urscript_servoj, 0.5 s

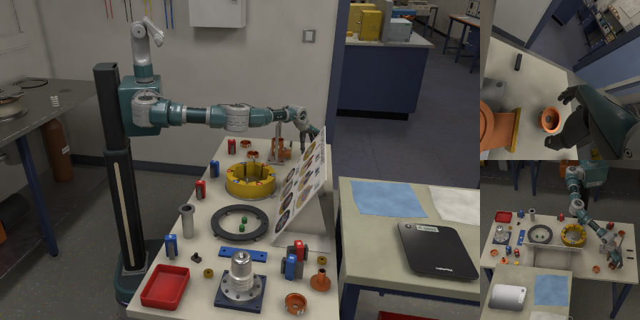R joints 87 12 -99 44 91 -44 -10, 768 -22 851, 9 -14 -99, 77 64 -2, 78, tips 16 0 125, 24 93 126, 6 93 125, -10 40 66, -21 40 60. Torso joints 622. Base. Camera 220 -1532 1601, 13 88 -46, 99 -14 0
servoj([1.5125, 0.2117, -1.7279, 0.7596, 1.5844, -0.7729, -0.1743])
rq_move(49)
set_thumb([0.016, 0.000, 0.125])
set_index([0.024, 0.093, 0.126])
set_middle([0.006, 0.093, 0.125])
set_ring([-0.010, 0.040, 0.066])
set_little([-0.021, 0.040, 0.060])
set_torso([0.622])
set_base([0.000, 0.000, 0.0000])

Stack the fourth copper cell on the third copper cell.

servoj([1.4605, 0.1961, -1.7192, 0.7226, 1.5682, -0.7362, -0.1950])
rq_move(91)
set_thumb([0.015, 0.008, 0.125])
set_index([0.024, 0.084, 0.125])
set_middle([0.006, 0.083, 0.125])
set_ring([-0.010, 0.041, 0.066])
set_little([-0.021, 0.040, 0.059])
